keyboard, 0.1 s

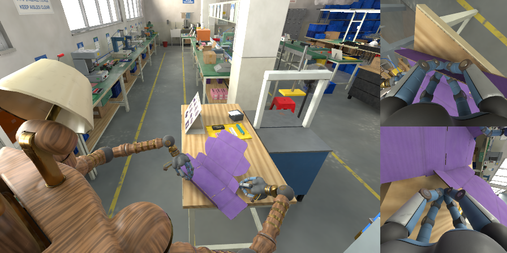R 336 967 788, -57 54 61, 26 -59 76, 3, tips 0 -10 180, 10 1 181, -1 12 181, -11 0 181. L -10 955 849, 46 82 -33, -86 51 7, 2, tips 0 11 177, 11 1 177, 0 -11 176, -10 -2 177. Base. Camera 1019, 0 54 84, 100 0 0

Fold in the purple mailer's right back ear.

R> a11 r5 s4 k1 l1 x3 L> x2
